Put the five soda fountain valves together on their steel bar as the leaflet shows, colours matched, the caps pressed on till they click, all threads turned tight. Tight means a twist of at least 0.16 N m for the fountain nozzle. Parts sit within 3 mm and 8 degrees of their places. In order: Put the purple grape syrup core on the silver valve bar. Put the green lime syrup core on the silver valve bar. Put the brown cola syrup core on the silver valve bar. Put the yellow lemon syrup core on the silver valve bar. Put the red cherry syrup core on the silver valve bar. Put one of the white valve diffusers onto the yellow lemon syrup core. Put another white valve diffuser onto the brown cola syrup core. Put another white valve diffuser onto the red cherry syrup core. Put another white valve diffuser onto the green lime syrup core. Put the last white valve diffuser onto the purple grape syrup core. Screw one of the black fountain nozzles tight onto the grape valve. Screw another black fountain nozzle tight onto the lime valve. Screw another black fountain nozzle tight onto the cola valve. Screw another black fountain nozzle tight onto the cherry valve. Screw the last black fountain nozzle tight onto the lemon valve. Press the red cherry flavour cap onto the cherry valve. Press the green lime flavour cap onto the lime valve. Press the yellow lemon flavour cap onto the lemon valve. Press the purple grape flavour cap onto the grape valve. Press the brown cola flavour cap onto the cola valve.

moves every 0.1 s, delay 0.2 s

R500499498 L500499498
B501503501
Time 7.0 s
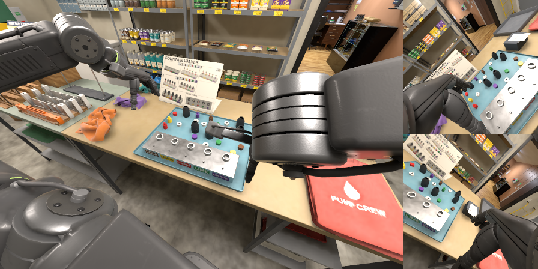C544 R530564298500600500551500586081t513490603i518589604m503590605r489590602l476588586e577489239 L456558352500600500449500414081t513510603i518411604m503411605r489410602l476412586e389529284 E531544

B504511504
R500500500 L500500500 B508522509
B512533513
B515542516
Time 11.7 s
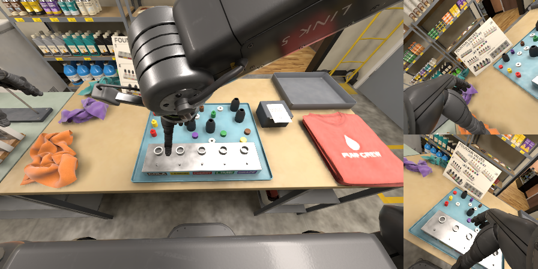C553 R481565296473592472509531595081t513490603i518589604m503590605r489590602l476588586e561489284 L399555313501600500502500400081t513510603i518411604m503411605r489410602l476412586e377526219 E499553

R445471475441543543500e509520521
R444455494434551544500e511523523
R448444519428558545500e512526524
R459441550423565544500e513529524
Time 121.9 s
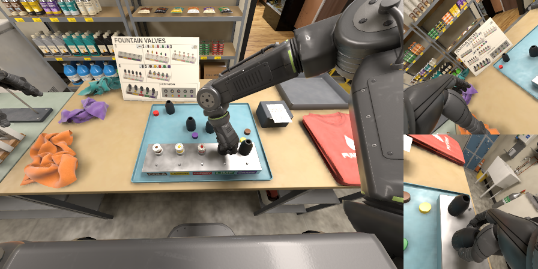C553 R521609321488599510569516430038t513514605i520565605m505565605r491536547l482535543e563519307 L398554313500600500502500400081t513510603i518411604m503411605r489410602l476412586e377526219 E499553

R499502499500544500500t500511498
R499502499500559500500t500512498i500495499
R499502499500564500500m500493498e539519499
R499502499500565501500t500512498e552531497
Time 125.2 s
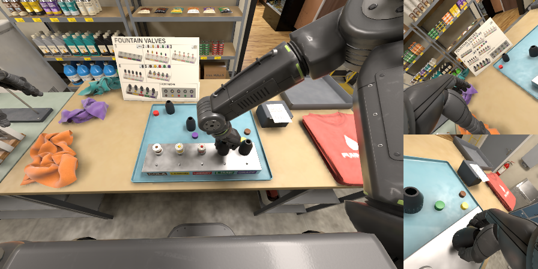C553 R521610321485599493595517528038t513514604i520565605m505565605r491536547l482535543e561514306 L398555313500600500502500400081t513510603i518411604m503411605r489410602l476412586e377526219 E499553

R500501499500496500500t500499500i500501500m500501500
R500500499500478502500t500498500i500502500m500502500
R501499500500456504500t500498500i500503500m500502500
R501498500498440506500t500494500i500505500m500506500r500499501l500500501
R501498499497434505500t500494500i500505500m500506500l500500502e546507493
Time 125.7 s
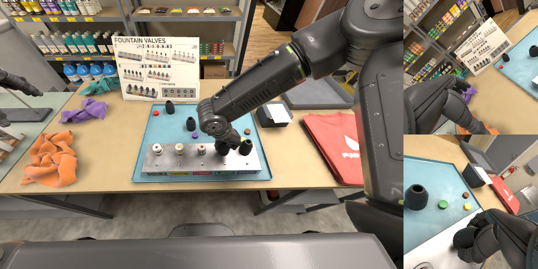C553 R521611321485598490585518549043t513512604i520567605m505568605r491536547l482535543e563514305 L398555313501600500502500400081t513510603i518411604m503411605r489410602l476412586e377526219 E499553

R500498500496433504500t500495500m500504500r500498505l501498504e555521494
R499499500495433503500r500499503l500499502e559533494
R499499501495433501500r500499506l501499504e553535493
R500499500495433500500i499501500
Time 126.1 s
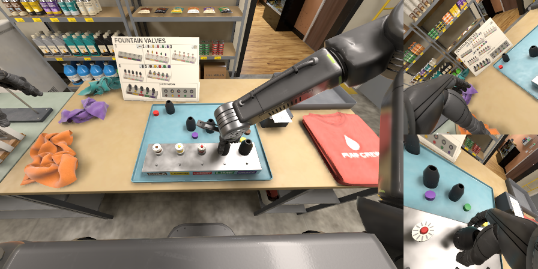C553 R521610321495597475522526594054t513506604i520572605m505573605r491534551l482534546e580519303 L398554313501600500502500400081t513510603i518411604m503411605r489410602l476412586e377526219 E499553

R499498500497433500500l501499502e530518491
R499498499499433501500l500500501
R499499498500433501500r500500501l500500501
R500500498500433501500
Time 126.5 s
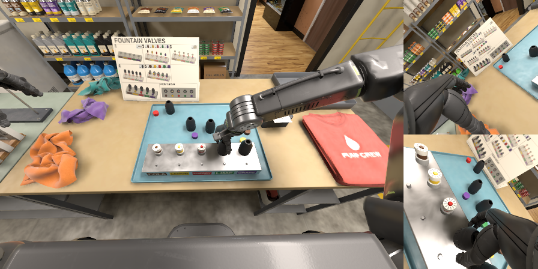C553 R521610321518595475447531579055t513506604i520573605m505573605r491534555l482533549e592526300 L398554313501600500502500400081t513510603i518411604m503411605r489410602l476412586e377526219 E499553

R500500498500433501500
R500499498500433501500
R500499497500433501500
R501500496499433501500
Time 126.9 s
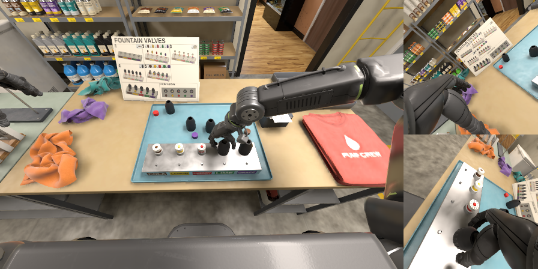C553 R521610321530595496406531515055t513506604i519573605m505573605r491534555l482533550e594531300 L398554313500600500502500400081t513510603i518411604m503411605r489410602l476412586e377526219 E499553

R502500496499433501500e489517511
R502500497500432500500e484510512
R502499498500432500500e481504512
R502500498500432500500e476497512
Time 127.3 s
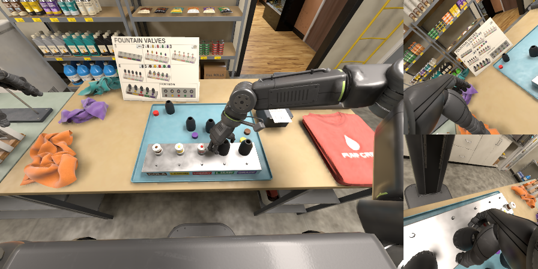C553 R521610320523595518425530441055t513506604i519573605m505573605r491534555l482533550e592537303 L398555313500600500502500400081t513510603i518411604m503411605r489410602l476412586e377526219 E499553

R502500498500433500500e472483510
R503500499500433500500e467472508
R504499500501433500500e466468505
R504499500500437499500e470472503
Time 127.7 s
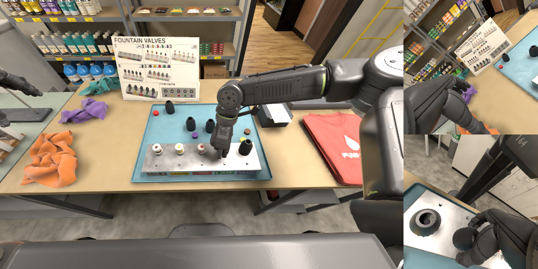C553 R521610320501596530493530405055t513506604i519573605m505573605r491534555l482533550e583533307 L398554312500600500502500400081t513510603i518411604m503411605r489410602l476412586e377526219 E499553

R503499500500456499500e479481501
R502499500500477499500
hold
hold
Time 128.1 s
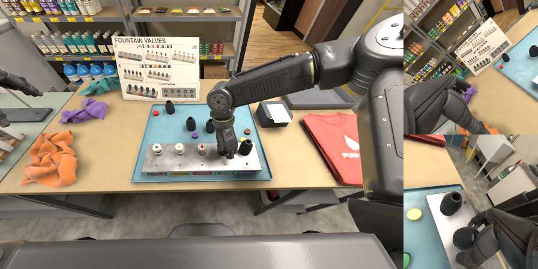C553 R521610321485596525547529417055t513506604i519573605m505573605r491534555l482533550e575525307 L398554313500600500502500400081t513510603i518411604m503411605r489410602l476412586e377526219 E499553

R501500499
Rt500503500i500497500m501497500
Rt500505500i500494500m501492500
Rt500505500
Rt500505500i500495500
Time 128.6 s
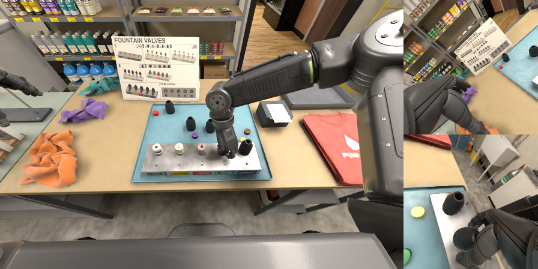C553 R521610321485596525548529418052t513507604i519571605m505572605r491534555l482533550e575525307 L398554313500600500502500400081t513510603i518411604m503411605r489410602l476412586e377526219 E499553

Rt500504500i500495500m500501500
Rt500504500i501500500
R501499499500504500500i500499500m500498500
R500500499500522500500t501511498i500494499m499493499r500500498l500500499
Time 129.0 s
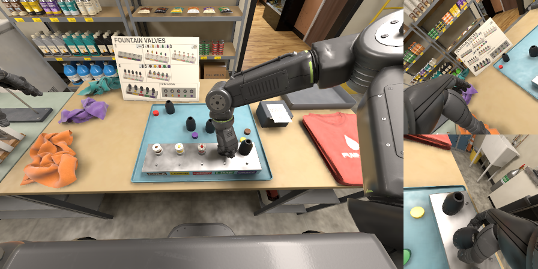C553 R521610321485596525548529418043t513512604i520567605m506568605r491534555l482533550e574525307 L398554313500600500502500400081t513510603i518411604m503411605r489410602l476412586e377526219 E499553

R499500499501544500500t501519497i499489499m499490498l501500498e507500498
R499500499501559501500t502521495i499488498m499489497r500500497
R499499499500564501500t502522495i498487498m500488497l501500498
R498500499500565501500i498486498r500500498l501500498
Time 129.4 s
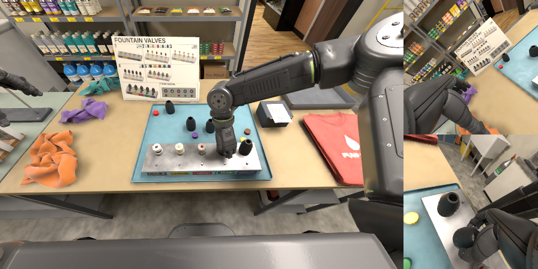C553 R521610321495595529519530406039t512515604i520566605m505566605r491534554l482533549e577525307 L398555313501600500502500400081t513510603i518411604m503411605r489410602l476412586e377526219 E499553

R499500500500565500500r500500498l500500498e524506492
R499499500500565500500t503522495i499487498r500500498l500500498
R499499501500565500500e524504490
R499499501501565500500t503521495i499488498m500489498r500500498l500501498e522502490
